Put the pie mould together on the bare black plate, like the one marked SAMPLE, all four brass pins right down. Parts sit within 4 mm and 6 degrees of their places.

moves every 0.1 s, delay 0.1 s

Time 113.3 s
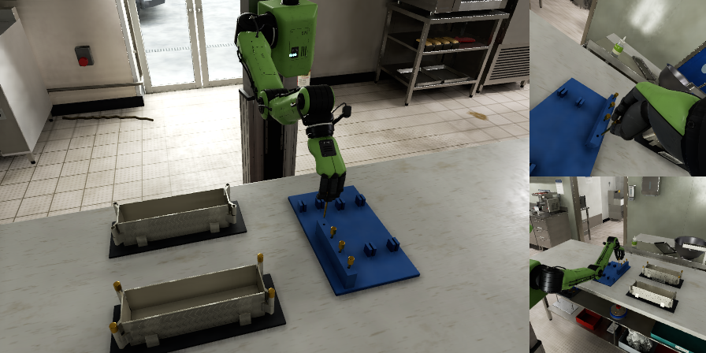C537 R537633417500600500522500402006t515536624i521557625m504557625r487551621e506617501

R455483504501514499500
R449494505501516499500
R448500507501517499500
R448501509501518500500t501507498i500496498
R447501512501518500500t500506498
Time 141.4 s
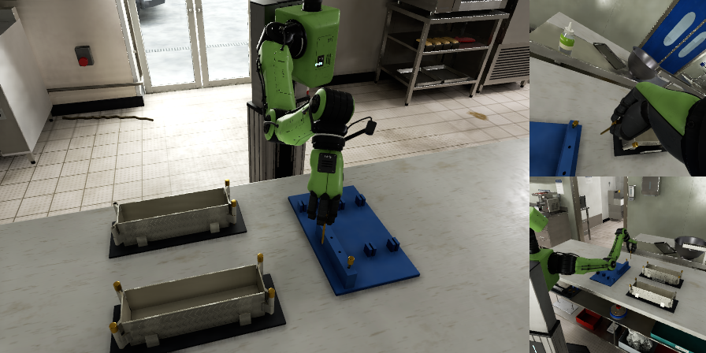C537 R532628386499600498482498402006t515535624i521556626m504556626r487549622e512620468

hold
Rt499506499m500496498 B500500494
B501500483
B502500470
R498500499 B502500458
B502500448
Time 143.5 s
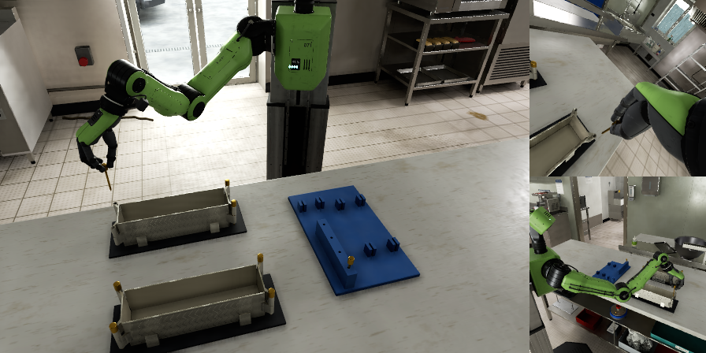C537 R399628432499600499420498439006t514535625i521555626m503556626r487549622e439620506

hold
hold
hold
hold
R500500500500500500500
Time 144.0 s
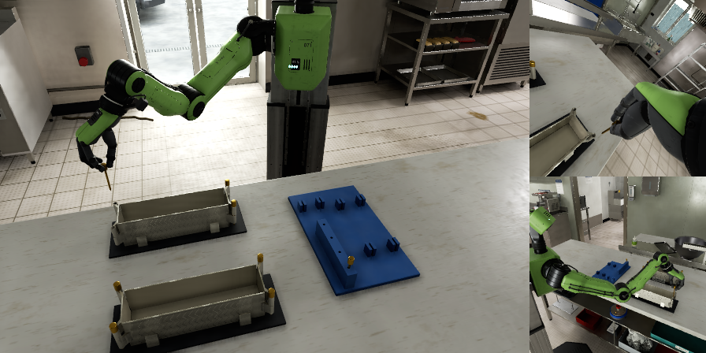C537 R400628431499600499421498439006t514535625i521555626m503556626r487549622e439620506

hold
hold
R501499500
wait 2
R500503499
R500506498500501499500
R501510498500502499500
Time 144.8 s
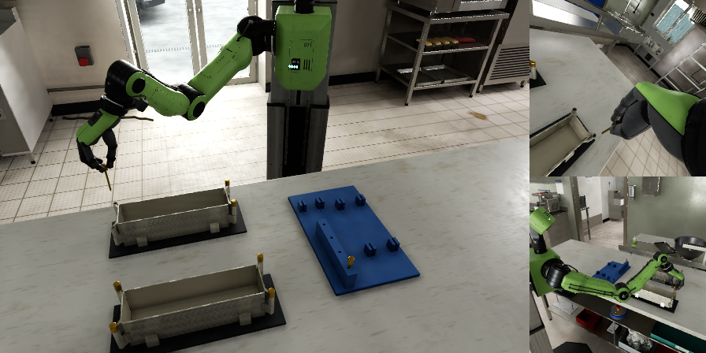C537 R400629431499600499420499440006t514535625i521555626m503556626r487549622e440620506

R501511498499502499500t499507497
R501512498499502499500
R501511498499502499500
R501512498500502499500
R500513499
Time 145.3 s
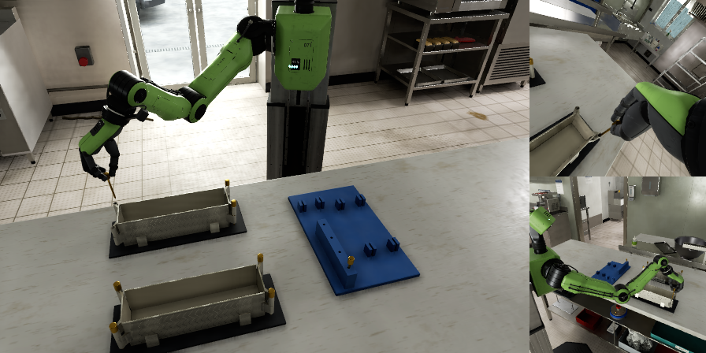C537 R400635430501600498418500442005t514535624i521555625m503556626r487549622e440623506

R500512500
R500512500
R501513500500501500500
R501515500t500507498i499496498
R500515499t500508498m501495498
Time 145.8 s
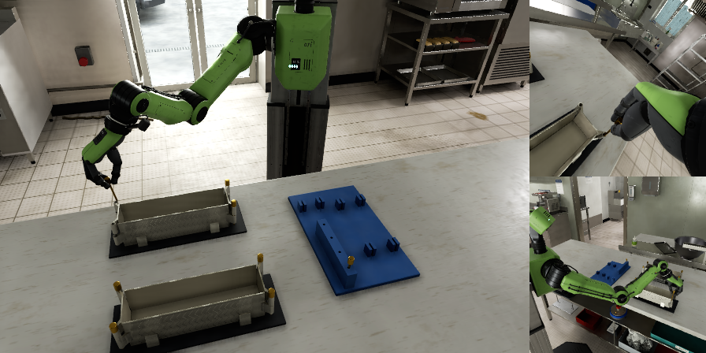C537 R400642430501600498417500444000t514539623i521553625m504554625r487549622e441626508

R500513500t502503499i500498499m501498499
R501512501t502501500i500499500
R501512500
R500514499500501500500t500501500m500499500
R500516500t500502500
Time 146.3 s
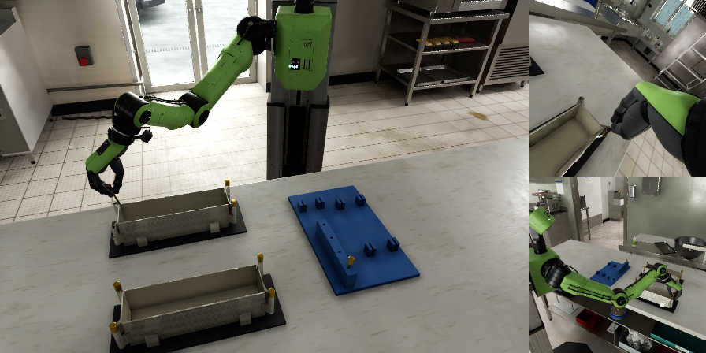C537 R400649430501600498417500444000t515539623i521552624m504554625r487549622e442629510

R500514500
R500511500
R500507500t501503499i500498500m500498499r500499500
R501505500
hold
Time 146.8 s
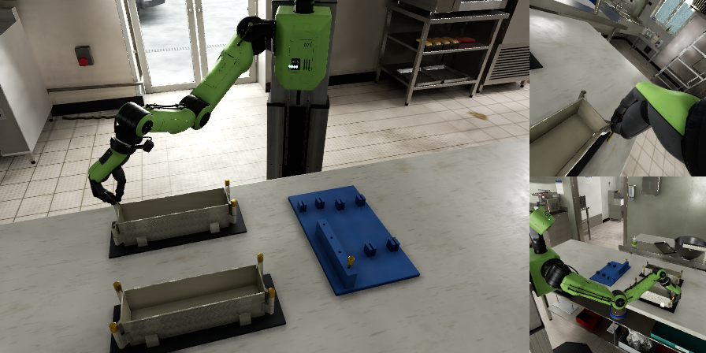C537 R400654430502600498417500444000t515540623i521552625m504553625r487549622e442632511

Rt500501500i500499500
Rt500502500
Rt500503499
Rt500503499m500499500
Rt500501500
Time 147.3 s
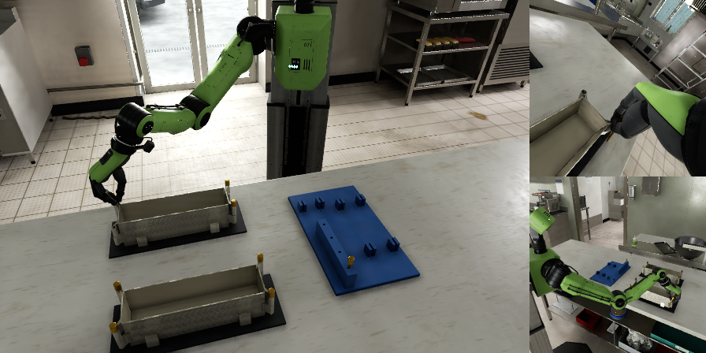C537 R400654430501600498417500444000t515540624i521552625m504553625r487548622e442632511

R500500499t500499500i500501500m500501500r500501500
Rt500497500i500502500m500502500r500503500
Rt500496500i500504500m500504500r500504500
R500500500t500495500i500505500m500505500r500505500
Rt500490501i500515501m500510500r500515500
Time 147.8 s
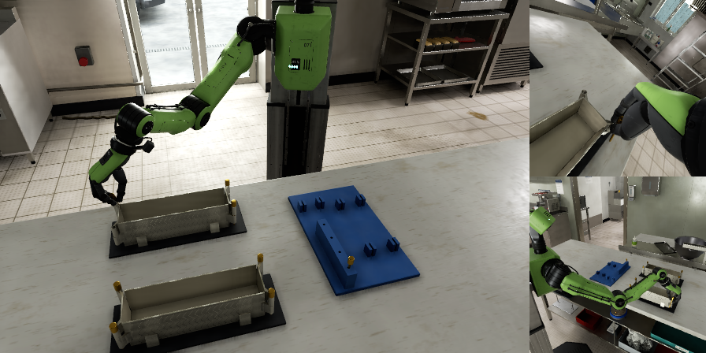C537 R400654430502600498417500444006t515535624i521555625m504557625r487552622e442632511

Ri500512500m500509500r500514500
Rt500493500i500508500
Rt500498500r500505500
hold
hold
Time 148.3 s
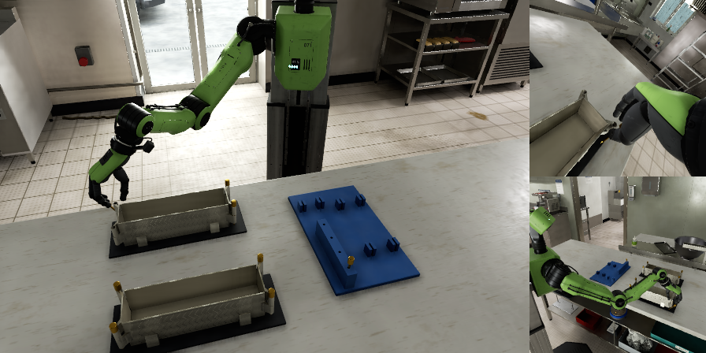C537 R400654430502600498417500444024t515527624i521566625m504566625r487567622e442632511

hold
hold
R500498500
R500494500
R501489500500500500500
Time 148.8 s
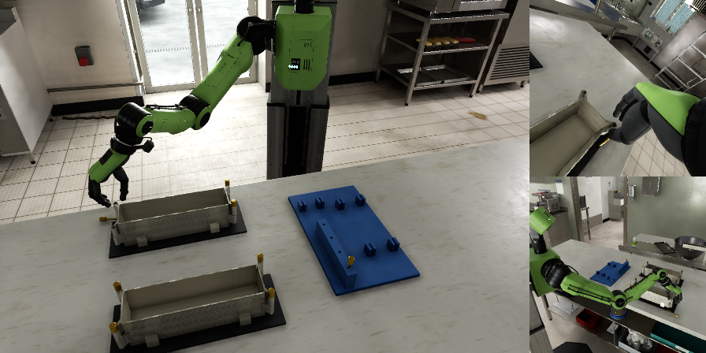C537 R400653430502600498417500444024t515527624i521566625m504566625r487567622e442631511

R501485500
R503482499500499500500
R512482495501495500500
R523485491501491501500
R528492490501490501500
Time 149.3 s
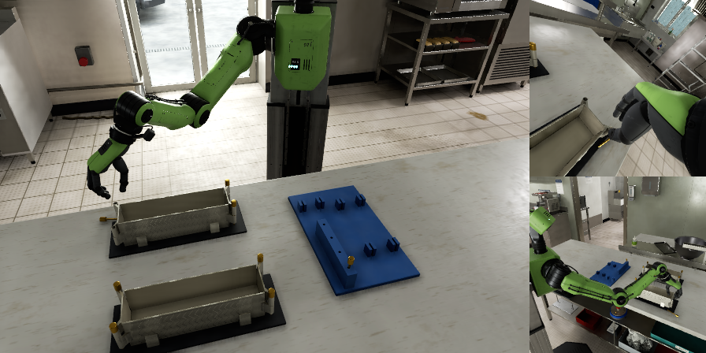C537 R405645428501600499421500439024t515527624i521566625m504566625r487567622e443629508

R528497491501490501500
R522499493500492501500
R513500495500495500500
R506500497
hold
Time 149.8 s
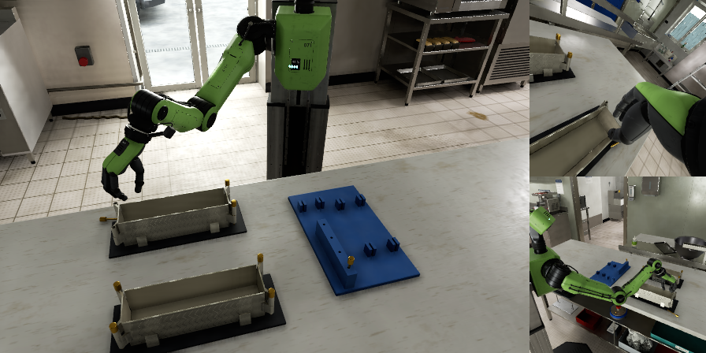C537 R415644425500600499429500430024t515527624i521566625m504566625r487567622e448630506

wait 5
R500501500
hold
R500500500
hold
hold
B500500506
